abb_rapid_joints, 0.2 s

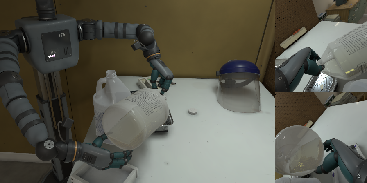R joints 81 18 -133 31 -146 -54 -19, 606 -40 135, -23 95 -23, 95 17 -27, 73, tips 15 3 124, 21 91 125, 4 90 125, -12 91 122, -27 92 108. L joints 85 53 -78 98 64 -70 70, 550 189 207, 4 -28 -96, -96 -29 5, 0, tips 15 -41 122, 17 -49 122, 6 -45 63, -10 -43 55, -22 -42 51. Torso joints 789. Camera 1076 -379 643, -66 58 -48, 66 75 1
T_ROB_R: MoveAbsJ [80.7,18.3,-133.1,31.4,-146.2,-54.4,-19.1], vmax, fine, tool0;
T_ROB_R: g_MoveTo 72.6;
T_ROB_R: Set_thumb [15.0,2.9,124.3];
T_ROB_R: Set_index [20.9,90.7,125.3];
T_ROB_R: Set_middle [4.0,90.3,125.0];
T_ROB_R: Set_ring [-12.4,91.1,121.7];
T_ROB_R: Set_little [-27.4,91.6,108.4];
T_ROB_L: MoveAbsJ [85.3,53.3,-77.7,98.4,63.6,-69.9,69.9], vmax, fine, tool0;
T_ROB_L: g_MoveTo 0.0;
T_ROB_L: Set_thumb [14.6,-41.1,122.4];
T_ROB_L: Set_index [17.4,-49.1,121.7];
T_ROB_L: Set_middle [6.3,-44.9,62.8];
T_ROB_L: Set_ring [-10.2,-43.3,55.5];
T_ROB_L: Set_little [-22.1,-42.1,50.8];
Set_torso [788.8];

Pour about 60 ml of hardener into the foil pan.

T_ROB_R: MoveAbsJ [81.3,18.4,-133.4,32.8,-146.2,-53.0,-18.6], vmax, fine, tool0;
T_ROB_R: g_MoveTo 72.1;
T_ROB_R: Set_thumb [25.0,2.4,124.6];
T_ROB_R: Set_index [21.3,90.7,125.4];
T_ROB_R: Set_middle [4.0,90.5,125.0];
T_ROB_R: Set_ring [-12.4,91.8,121.7];
T_ROB_R: Set_little [-27.5,92.6,108.3];
T_ROB_L: MoveAbsJ [84.8,53.2,-78.0,99.3,62.1,-69.4,70.5], vmax, fine, tool0;
T_ROB_L: Set_thumb [26.7,-80.0,96.5];
T_ROB_L: Set_index [22.6,-26.4,111.2];
T_ROB_L: Set_ring [-10.4,-42.7,55.6];
T_ROB_L: Set_little [-21.3,-41.3,50.6];
